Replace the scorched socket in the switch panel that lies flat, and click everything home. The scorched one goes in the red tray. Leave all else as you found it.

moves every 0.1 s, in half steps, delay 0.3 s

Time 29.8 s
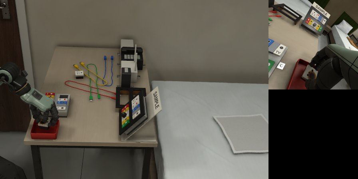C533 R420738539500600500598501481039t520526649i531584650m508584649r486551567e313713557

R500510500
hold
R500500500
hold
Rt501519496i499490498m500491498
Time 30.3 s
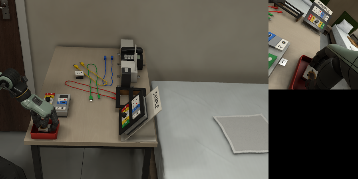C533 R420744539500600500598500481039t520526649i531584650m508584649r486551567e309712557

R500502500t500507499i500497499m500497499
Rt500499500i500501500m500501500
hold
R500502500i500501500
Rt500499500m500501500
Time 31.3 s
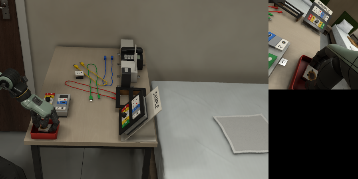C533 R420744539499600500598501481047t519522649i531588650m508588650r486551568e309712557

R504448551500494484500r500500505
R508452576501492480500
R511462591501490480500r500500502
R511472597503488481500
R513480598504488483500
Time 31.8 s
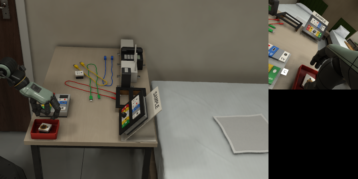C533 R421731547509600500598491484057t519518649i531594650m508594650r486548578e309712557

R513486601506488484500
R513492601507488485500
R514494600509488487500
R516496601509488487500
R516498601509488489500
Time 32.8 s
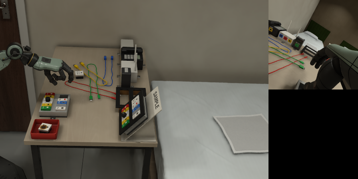C533 R430723603533594513594467502057t519518649i531594650m508594650r486548579e312713550

R520510602499488510500
R518514601495488512500
R517518599493488515500
R518524595491488516500
R517530584490490515500
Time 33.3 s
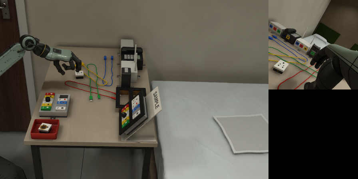C533 R434725631526595517595472513057t519518649i531594650m508594650r486548579e328713561

R513532559492494512500
R507528532493496508500
R501516511496498505500
hold
hold
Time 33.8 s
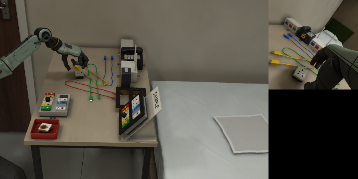C533 R438733653512599510597486522057t519518649i531594650m508594650r486548579e344708578

R501500498
hold
hold
R509506514495500506500
R519514527491502513500
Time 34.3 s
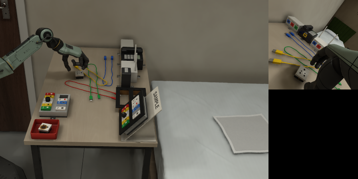C533 R438735653511599508597488523057t519518649i531594650m508594650r486548579e345707579

R522528530490504515500
R517544523490502512500
R509542511
R503532503
R498518499
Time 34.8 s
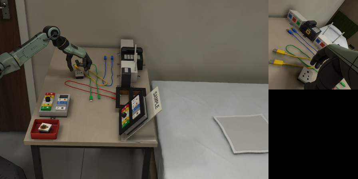C533 R441740658502600502598498522057t519518649i531594650m508594650r486548579e352703586

hold
R500500500500500500500
hold
Rt500502500i500498500m500499500
Rt500505500i500495500m500495500
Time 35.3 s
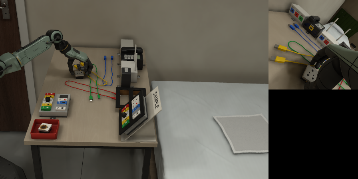C533 R442746659500600500598500522057t519518649i531594650m508594650r486548579e353702587

Rt500505500
Rt500505500i500495500m500495500
Rt500504500i500495500m500495500
Rt500504500i500495500m500495500
Rt500499500i500499500m500495500
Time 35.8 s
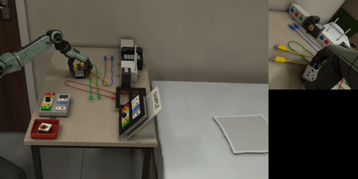C533 R442746659500600500598500522048t519522649i531589650m508589650r486548579e353702588

Rt500505499i500498499m500499499
Rt501515497i499494499m500495498r500500497
Rt502525494i499490498m500491497r500500496
Rt502526494i498488498m500489497
Ri498486497m500488496r500500497
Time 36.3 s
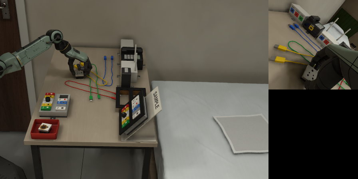C533 R442746659500600500598500522042t519524649i531585650m508585650r486548579e353702588

R500496500m499487496r500500497
R500484497501500498500r500500497
R498466493505502494500i499487497r500501497
R492450472513502485500r500501497
R488442453520504477500
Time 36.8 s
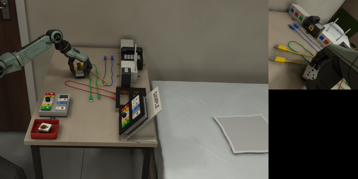C533 R442745659500600500598500522039t519527648i530585650m508585649r486549573e353702588

R482446429522506471500r500501497
R478454412521506470500
R479468402515506476500
R480478398510508482500r500502499
R481486396502510491500
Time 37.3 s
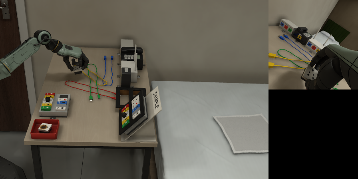C533 R440731647520597515596478517039t519527648i531585650m508585649r486550569e343708576

R482492399496510502500
R486498400491508511500
R486506400486508519500
R489514406481508528500
R491522416480508535500
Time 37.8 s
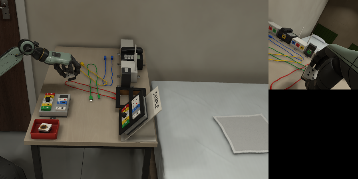C533 R435726620529594517595469509039t519527648i531585650m508585649r486552567e325713558

R496528438482506532500
R499528465489502525500
R499520483493502515500
hold
hold
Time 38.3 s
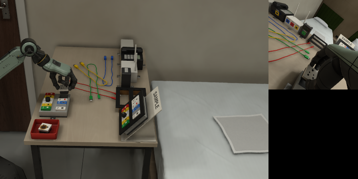C533 R431732598505600502600495506039t519527648i531585650m508585649r486552567e327713558

R500500500
hold
R501504498
R500508497499498502500
R500512497
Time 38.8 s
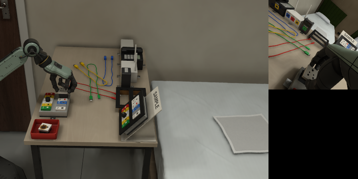C533 R431733596500600500600500505039t519527648i531585650m508585649r486552567e329713559

R498516499
R498520499
R500522500
R500526497
R501520498
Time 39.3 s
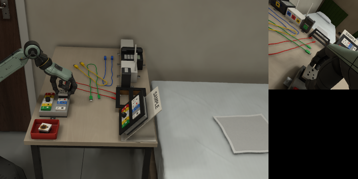C533 R431736596500600500600500506039t519527648i531585650m508585649r486552567e329713558

R501520496
R503514497
R501504498
hold
hold
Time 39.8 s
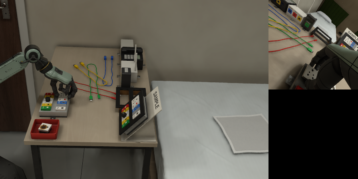C533 R431741596499600500600501506039t520526649i531584650m508584649r486552567e327713558

Rt500522495i499489498m500491497
R500502497t500509498i500496499m500496499
Rt500499500i500501500m499500500
R501502498500500500500m500501500
Ri500501500
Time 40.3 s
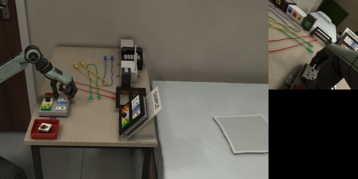C533 R431741596500600500600500506040t520526649i531584650m508584649r486552567e327713558

R500500500t500499500m500501500
R500492500t500498500i500502500m500502500
R504484501t499494500i500506500m500507500r500499502
R516478503t499495500r500497507
R530478502t500498500r500497508
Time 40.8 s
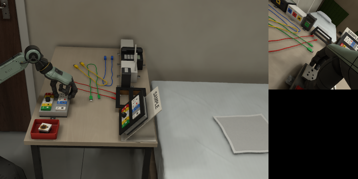C533 R431741596499600500600501506044t520523649i531587650m508586650r486552567e327713558

R540488503r500498508
R540500503t500501500r500499505
R526510501r500500503
R510518501r500500502
R500524500
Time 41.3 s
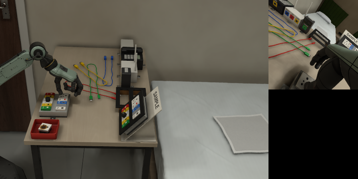C533 R438737597500600500600500506054t520519649i531592650m508593650r486549577e333712560

R498530499
R498536499
R498542499
R497544497
Rt501503501
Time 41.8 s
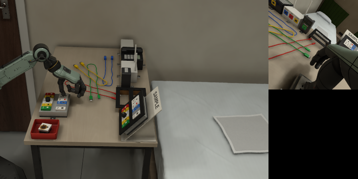C533 R440739597499600501600501506055t519518648i531592650m508593650r486548580e336711561

R496542499
hold
R496540499t502500501i499503500m500503500
R494532498t502496502i500507500m500506500
R496520499t502491502i500509500m500509500
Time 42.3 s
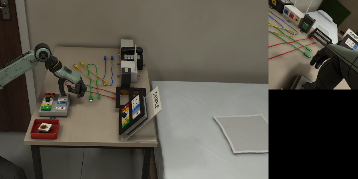C533 R440739597497600501600503506055t518518648i531592650m508593650r486548580e338711561

R496510499t502485501i500510500m500510500
R498500499499500492500t502479500i500510500m500511500
R508482499503500481500t502474498i500511500m500511500
R528462501509500468500t500480498i500511500m500511500
R556460503511500460500t499491499i500511500m500510500
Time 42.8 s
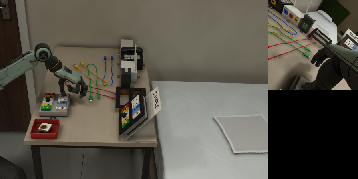C533 R441739597497600500600503506072t520513650i531604650m508604650r486548580e337712561

R578468504514500456500t498497500i500510500m500510500
R593478506513500461500t499498500m500509500
R600484507509502468500i500504499m500506500
R601488508505502476500
R603494507502500486500
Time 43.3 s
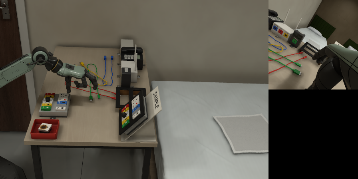C533 R456731598528596509596472505115t520488648i531623650m508621650r486548580e334712560

R607498508500500497500
R608498509498502506500
R601500508495502512500
R594504508494500516500
R584506507491500519500
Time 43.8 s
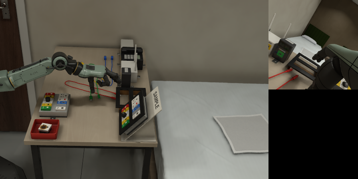C533 R485729600540591511591460504115t519487647i531621650m508625650r486548580e351708564

R569508506493502520500
R559510506493502520500
R553512503493500520500
R544516504493500520500
R530520502494500516500
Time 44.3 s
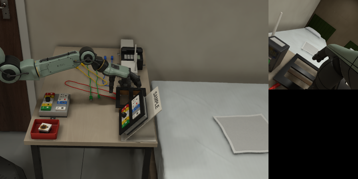C533 R507731602524597505597476505115t519487647i531621651m508625650r486548580e379693570

R514512502496500507500
hold
R498498499500500500500
hold
Ri500505498
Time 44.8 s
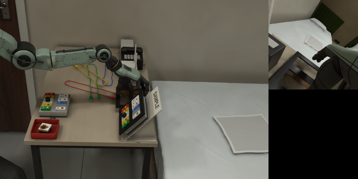C533 R515735603510599500599490506115t519487647i531621651m508625650r486548580e396678574

Rt500495498i499512495m500504498r500500503
Rt497484492i498519490m499513492r499506524
Rt500476486i497528483m498520486r497541551
Rt500476482i497523482m498519485r495583546
Rt499486487i499516484m498517485r497596515
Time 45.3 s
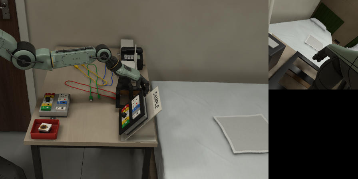C533 R514735603510599501599490506115t520484646i530626649m508628649r486548582e396678574

Rt501494493i500507491m499511490r501560494
Rt501498497r502523491
Rt501499498r502511494
R500504500500502503500t500502501i500498503m500498503r500503500
R503518500499502510500t500501500i500499501m500500501
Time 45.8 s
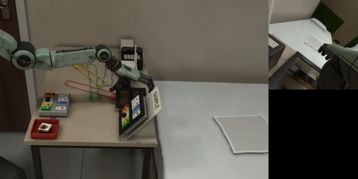C533 R514735603510599501599490506115t519457627i527655626m505655627r483648628e396678574

R506530500498502514500t500510508i500494504m500496502
R506538500499502513500t500502501i500498502m500498502r500499501
R503540500501502508500t500502502i500499501m500498501
R498536499t500513508i500492505m500494503
R497528500t500501500i500499501m500498502
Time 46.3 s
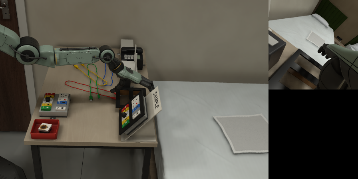C533 R515740603503600500600497504115t519462630i527651629m505653629r483652627e400672575

Rt500497497m500500501
R500506500
hold
Rt500499500
hold
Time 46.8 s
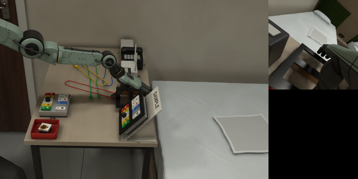C533 R515747603500600500600500504115t519463630i527650631m505650632r484651627e405665576

hold
Rt500502504i500497503m500497503r500496504
Rt500507507i500493507m500493507r500492507
Rt500510508i500490509m500490509r500490509
Rt500502502i500489509m500489509r500489508
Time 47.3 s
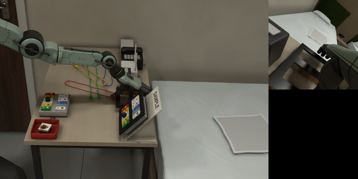C533 R515747603500600500600500504115t519462630i527650631m505650632r484651627e405665576

Rt500498497i500498501m500495503
Rt500503500i500497500m500500498r500498501
Rt500510505i500497500m500502497r500499500
Rt500514508i500495502m500499499r500501499
Rt499508504i500497502m500499500
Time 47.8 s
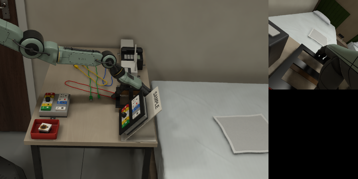C533 R515747603500600500600499504115t520463633i527641639m505640641r484639638e405665576

Ri500494502
Rt498503501i500492503m500497501
Rt498503501i500491504m500496501
R500500500t498504501i500490504r501498501
R498492499t498505502m500495501
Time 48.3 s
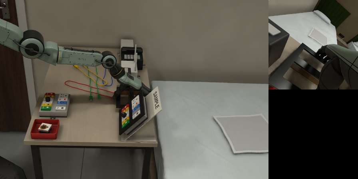C533 R515747603500600500600500504115t520470637i527643637m505643638r483642636e405665576

R496478499501500496500i500489505
R489474498502500491500
R477478496502500489500
R473482495502500489500
R473484495503500487500
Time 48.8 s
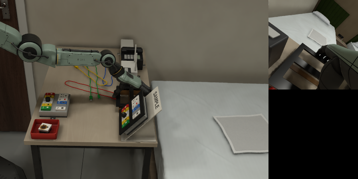C533 R514744602502600501600498504115t520470637i528642638m506642638r484643636e402669576

R473484495503500487500
R467486492503500487500
R454484489505500485500
R441484489504500483500t498504502i500488505m500495502r500498500
R437484487504500483500
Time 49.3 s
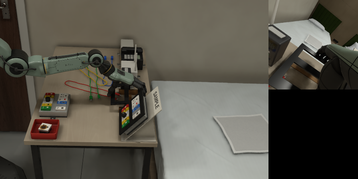C533 R507739601514599503599485503115t520470637i528642638m506642638r484643636e387686572

R427484487504498483500
R417486483504498483500r500501499
R405488481503500487500
R398486480502500491500
R395488481t500504501i499489504r500498501
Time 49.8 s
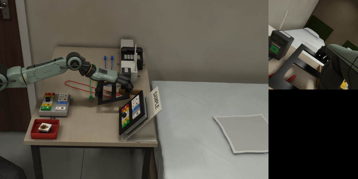C533 R490734598531595508595469503115t519469637i528641638m506642639r484642635e365702567

R397492482500498503500
R398494480501498508500
R399496482498500514500
R399500482494500519500
R401504480493500523500
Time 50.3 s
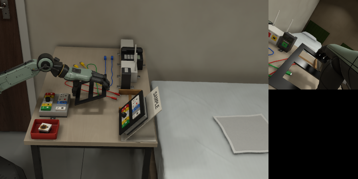C533 R463731593536593509593464503115t520471637i528642638m506642639r484643635e337712559

R402508481492500528500t498501501i500487506m500494502
R404514483491498532500
R420528486492498533500
R444542488494500529500
R468546494494500519500
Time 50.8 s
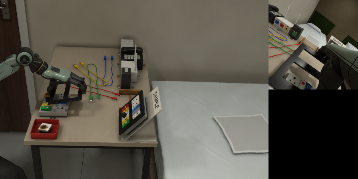C533 R434731587518598504598482504115t520470637i528642638m506642639r484642635e320713555

R487542499496500510500
R497528500
R500512500
hold
hold
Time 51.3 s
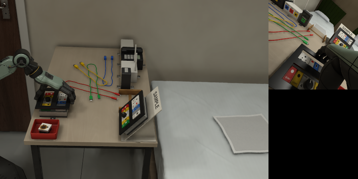C533 R422742585500600500600500504115t519469637i528641639m506641639r484642635e315713553

R500500500t499502500i499488504m500496501
R501502498503500500500
R503504497504500501500
R501508498504500501500
R500510500
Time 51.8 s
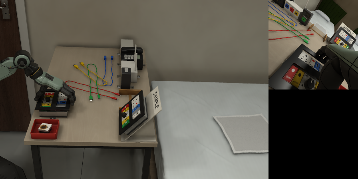C533 R423742585500600500600500504115t520469637i528641639m506641639r484642635e315713553

R500512500
R500512500
R500514500
R500516500
hold
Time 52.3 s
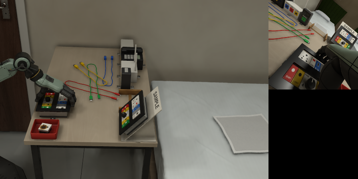C533 R423744585500600503600500504115t520470637i527642638m506642639r484642635e315713553

hold
R500508500497500500500
R499500502
R499494502497498500500
R499490502496498499500
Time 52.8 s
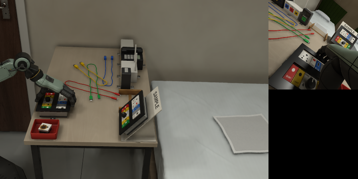C533 R423744585500600503600500504115t520470637i527642638m506642639r484642635e315713553

hold
hold
R500498500
hold
hold
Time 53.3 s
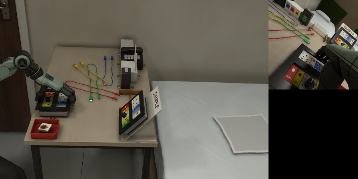C533 R423743585500600500600500505115t520470637i527642638m506642639r484642635e315713553

R500500500504500501500
R500502497
R500506497503500500500
R500510500
R500512500
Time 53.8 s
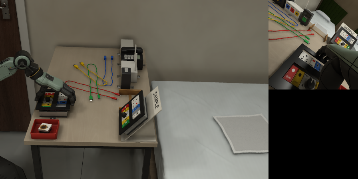C533 R423743585499600502600500505115t520470637i527642638m506642639r484642635e315713553

R500510500t497501500m500494502r501499500
R500512500
R500514500
hold
hold
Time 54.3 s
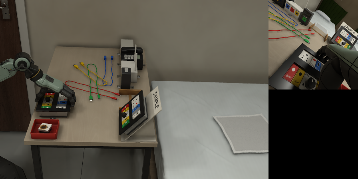C533 R423744585500600502600500505115t520470637i527642638m506642639r484642635e315713553

R498508499
R497504500
R497504500
hold
R497506500
